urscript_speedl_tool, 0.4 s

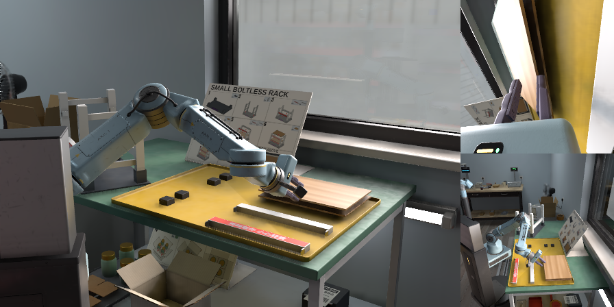R 168 441 1235, 65 60 47, -36 79 -51, 26. Base. Camera 492, 0 26 97, 100 0 0

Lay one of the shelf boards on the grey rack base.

speedl(in_tool([-0.004, 0.010, 0.035, 0.01, 0.00, 0.00]), a=5)
rq_move(162)
set_base([0.000, 0.000, 0.000])
